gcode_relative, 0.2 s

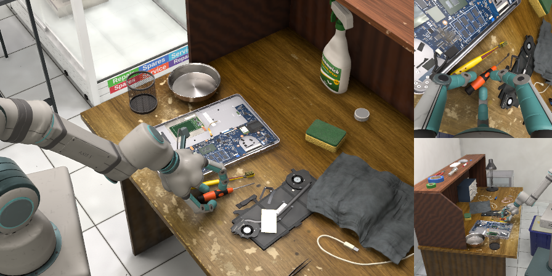R 484 120 25, 56 3 -83, 47 -84 28, 36, tips 0 -27 178, 24 14 179, -24 14 179. Camera 193 -957 1361, 18 68 -71, 96 -28 -3

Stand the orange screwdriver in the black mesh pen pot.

G91 G1 X-0.5 Y0.2 Z-1.9 A0.0 B0.0 C0.0 S37.4
